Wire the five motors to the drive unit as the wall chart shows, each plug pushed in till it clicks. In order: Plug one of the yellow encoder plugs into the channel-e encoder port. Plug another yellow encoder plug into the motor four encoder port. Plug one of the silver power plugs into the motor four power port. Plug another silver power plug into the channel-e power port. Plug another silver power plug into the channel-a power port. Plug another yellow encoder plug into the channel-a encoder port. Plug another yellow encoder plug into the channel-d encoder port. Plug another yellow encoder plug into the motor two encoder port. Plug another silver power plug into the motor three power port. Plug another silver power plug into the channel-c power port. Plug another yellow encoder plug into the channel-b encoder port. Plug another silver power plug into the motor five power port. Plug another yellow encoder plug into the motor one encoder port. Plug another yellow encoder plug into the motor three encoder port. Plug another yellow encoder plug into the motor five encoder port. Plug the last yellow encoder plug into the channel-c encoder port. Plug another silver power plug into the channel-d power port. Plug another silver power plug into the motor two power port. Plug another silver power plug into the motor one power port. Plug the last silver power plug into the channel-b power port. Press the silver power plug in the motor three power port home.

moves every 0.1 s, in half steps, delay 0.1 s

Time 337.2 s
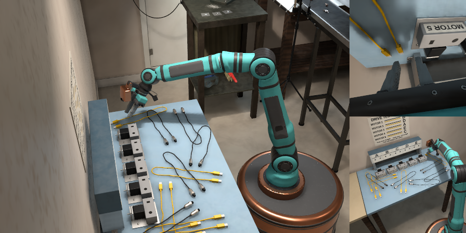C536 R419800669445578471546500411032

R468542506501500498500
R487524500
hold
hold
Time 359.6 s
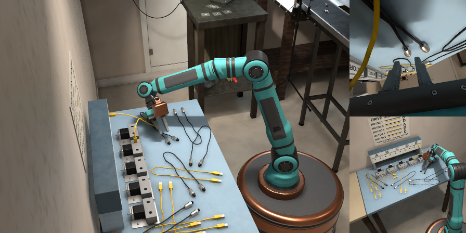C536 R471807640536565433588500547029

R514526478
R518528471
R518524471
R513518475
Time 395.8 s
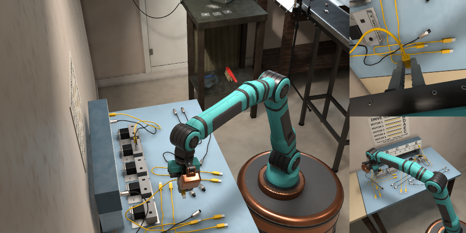C536 R493776515493599486597510521014

R436496540487582511500
R433496540486582510500
R431496539483582511500
R427496537480582510500
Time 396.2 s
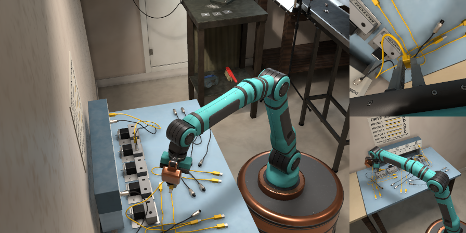C536 R483776522481597486595515474014

R422496537479582511500
R415496532476580511500
R410496529474580512500
R399498524473578512500
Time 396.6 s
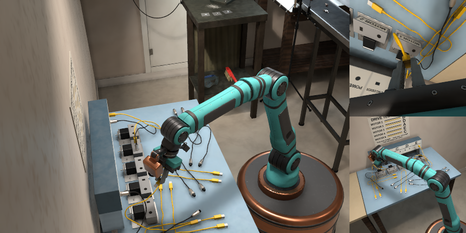C536 R470775527469594486572514432014

R391500521471574512500
R390504514473564511500
R397512508478550509500
R419512502487532506500
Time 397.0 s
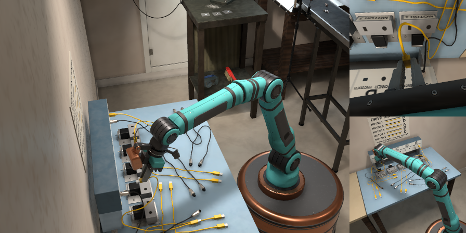C536 R453776530458590487537504407014

R446512500
R471504501498506501500
R487500501
hold
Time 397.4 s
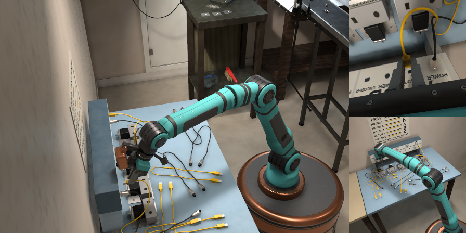C536 R442778530455588488523499403014

hold
hold
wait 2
R498496501501502502500
R492496500
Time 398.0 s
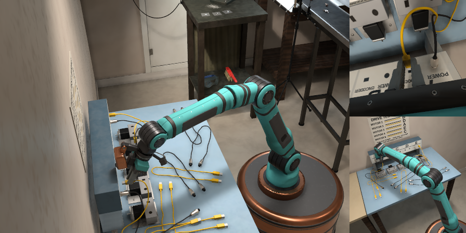C536 R441778530454588488523499403014

R488496499
R486498499
R486498499
R488498499
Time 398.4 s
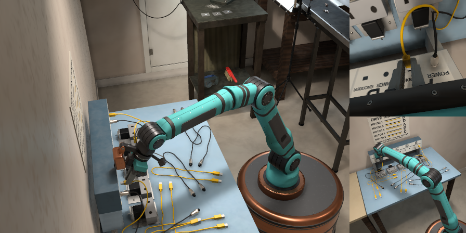C536 R439778530453588489522500403014

R488498499
R488496499
R486496499
R484496498
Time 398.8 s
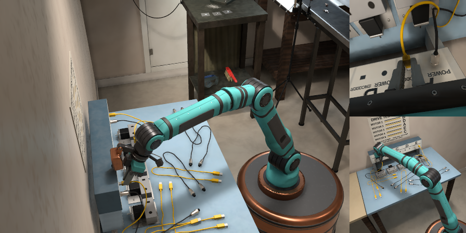C536 R437778529454588489522500403014

R484496498
R484496498
R480496498
R478496497
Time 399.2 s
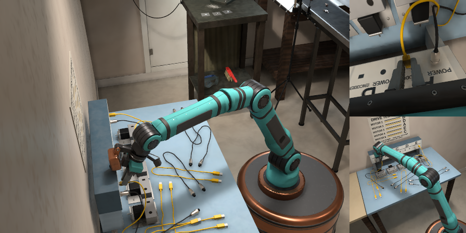C536 R436778529455589490522500402014

R480496498
R502498502500500500500
R500498502499500506500
hold
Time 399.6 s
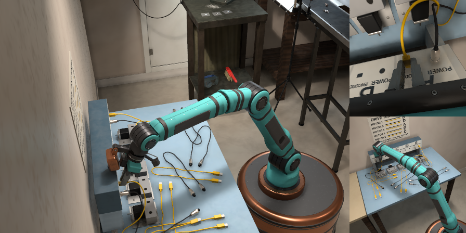C536 R435778529456589490522500402014

hold
R499498504500500502500
hold
R502496502500500500500
hold
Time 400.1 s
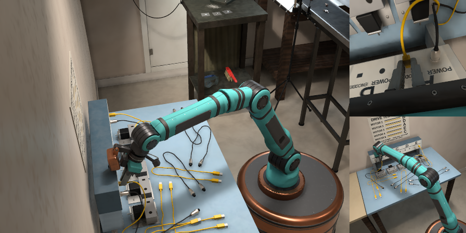C536 R435778529455589489522500403014

hold
hold
hold
R502496502500500502518
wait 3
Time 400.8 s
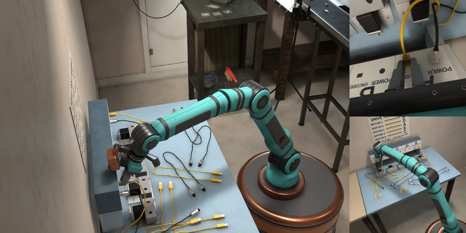C536 R435778529455589490522500403014

hold
hold
hold
hold
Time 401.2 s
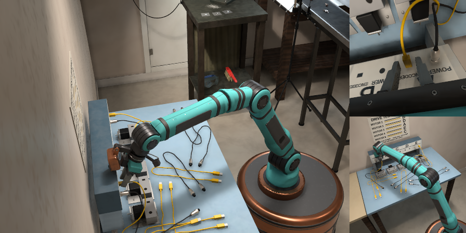C536 R435778529454588490522500403032

R503492505500500502500
R507480506497500505500
R523460509495506505500
R545438517491516504500
R566446527490532498500
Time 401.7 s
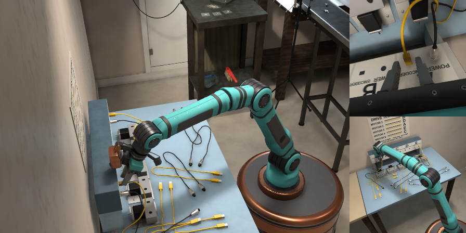C536 R437775529452587489521499402032

R578484536492552490500
R579530540494568485500
R573558540497578484500
R571562538500582486500
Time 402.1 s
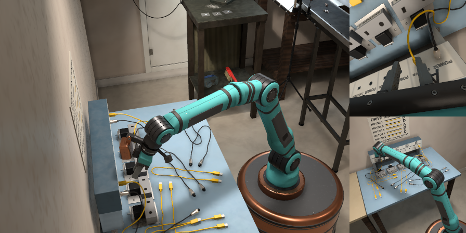C536 R449773534455589498492494400032

R568558539503584492500
R566558541503584497500
R566560539507584502500
R567562541509582504500
